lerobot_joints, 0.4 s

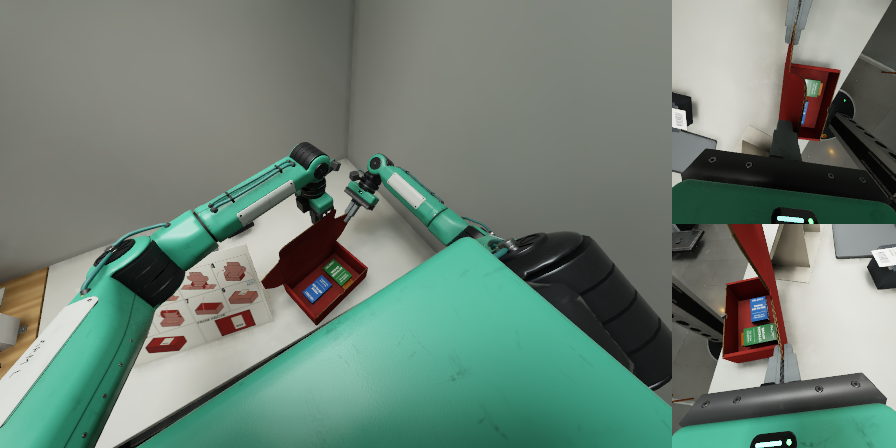R joints 20 38 -12 77 85 -97 -96, 551 -354 182, -11 70 -71, 98 18 2, 2. L joints 69 -14 -82 68 66 -94 -2, 521 -224 290, 0 1 -100, -99 -16 0, 0. Torso joints 914. Base. Head -32 53. Camera 120 -43 847, 51 -32 -80, -53 -85 0
{"right_j1.pos": 20.3, "right_j2.pos": 38.2, "right_j3.pos": -12.4, "right_j4.pos": 77.0, "right_j5.pos": 84.7, "right_j6.pos": -96.8, "right_j7.pos": -95.6, "right_grip.pos": 2, "left_j1.pos": 68.7, "left_j2.pos": -13.5, "left_j3.pos": -82.3, "left_j4.pos": 67.8, "left_j5.pos": 66.0, "left_j6.pos": -93.7, "left_j7.pos": -1.5, "left_grip.pos": 0, "t1.pos": 913.7, "forward.pos": 0.0, "left.pos": 0.0, "turn_left.pos": 0.0, "pan.pos": -32.0, "tilt.pos": 52.6}

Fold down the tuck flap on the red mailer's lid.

{"right_j1.pos": 20.6, "right_j2.pos": 38.1, "right_j3.pos": -12.5, "right_j4.pos": 76.6, "right_j5.pos": 84.6, "right_j6.pos": -97.0, "right_j7.pos": -94.9, "right_grip.pos": 1, "left_j1.pos": 64.9, "left_j2.pos": -13.6, "left_j3.pos": -84.9, "left_j4.pos": 71.2, "left_j5.pos": 63.6, "left_j6.pos": -92.5, "left_j7.pos": 2.6, "left_grip.pos": 0, "t1.pos": 913.5, "forward.pos": 0.0, "left.pos": 0.0, "turn_left.pos": 0.0, "pan.pos": -32.0, "tilt.pos": 52.6}
